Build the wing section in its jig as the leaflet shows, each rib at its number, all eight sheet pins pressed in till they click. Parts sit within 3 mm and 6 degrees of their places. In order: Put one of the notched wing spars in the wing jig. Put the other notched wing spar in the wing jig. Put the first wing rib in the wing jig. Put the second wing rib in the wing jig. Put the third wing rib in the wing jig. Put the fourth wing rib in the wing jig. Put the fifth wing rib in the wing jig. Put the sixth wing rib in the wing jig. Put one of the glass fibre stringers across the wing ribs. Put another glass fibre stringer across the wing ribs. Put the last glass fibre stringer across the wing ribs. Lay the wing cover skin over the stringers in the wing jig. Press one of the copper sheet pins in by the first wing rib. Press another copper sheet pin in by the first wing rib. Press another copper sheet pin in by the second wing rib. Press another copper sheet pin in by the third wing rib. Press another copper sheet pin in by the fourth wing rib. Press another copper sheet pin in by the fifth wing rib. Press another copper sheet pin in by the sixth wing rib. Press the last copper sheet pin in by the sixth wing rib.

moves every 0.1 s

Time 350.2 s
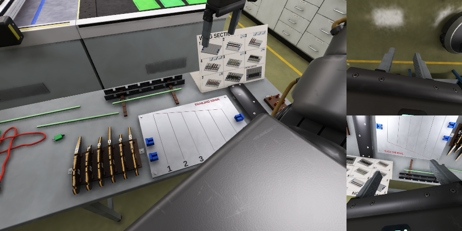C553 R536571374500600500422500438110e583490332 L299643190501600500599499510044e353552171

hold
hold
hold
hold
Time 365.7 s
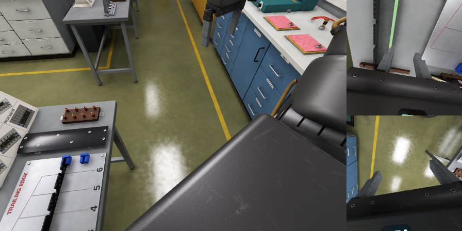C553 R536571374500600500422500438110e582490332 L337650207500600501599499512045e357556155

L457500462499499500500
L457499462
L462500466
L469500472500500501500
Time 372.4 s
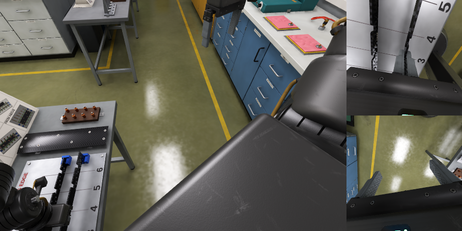C553 R536571374500600500422500438110e582490332 L414660262500600500599500511004e364565240

L500501500
L500504499
L500505499
L500506500
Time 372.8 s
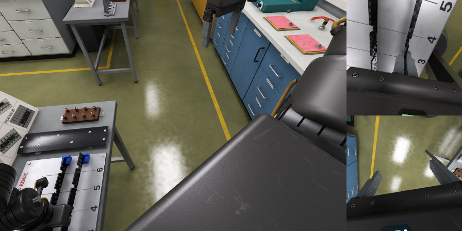C553 R536571374500600500422500438110e582490332 L414661262500600500599500511004e364566240

L500505500
L500506500
L500505500
L500506500
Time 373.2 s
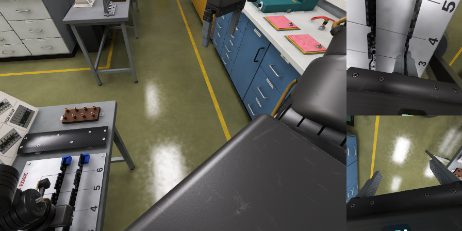C553 R536571374500600500422500438110e582490332 L414664262500600500599500511004e364568239

L500506500
L500506500
L500505500
L500505500
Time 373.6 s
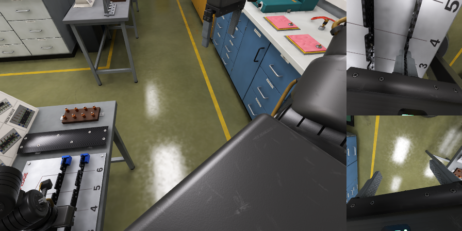C553 R536571374500600500422500438110e582490332 L414666262500600500599500511004e365571239

L500505500
hold
hold
hold
hold
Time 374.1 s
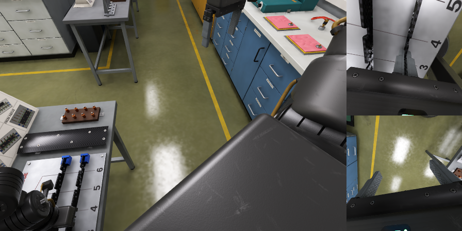C553 R536571374500600500422500438110e582490332 L414668262500600500599500511004e365572239

R499501499500498501500
R497502499499495503500
R495503498498493506500e507504500
R492504498497490508500e510505500
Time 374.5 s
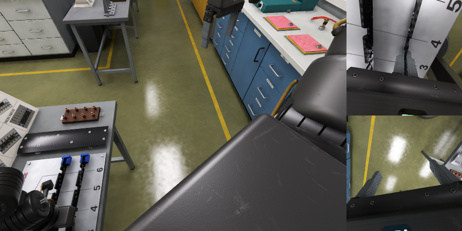C553 R534572373494600498427494432110e584491332 L414668262500600500599500511004e365572239

R490505497497486511500e512507500
R488505496497483513500e516510500
R486505494497480516500e519513500
R483503493498477519500e520516501
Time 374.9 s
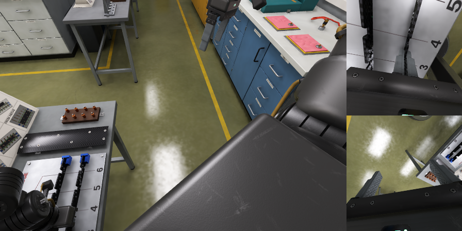C553 R529574371476597490450479416110e590495332 L414668262500600500599500511004e365572239

R481502491500474522500e522518501
R480500490502472524500e524521501
R479496488504470528500e525524501
R478493487506468531500e525527501
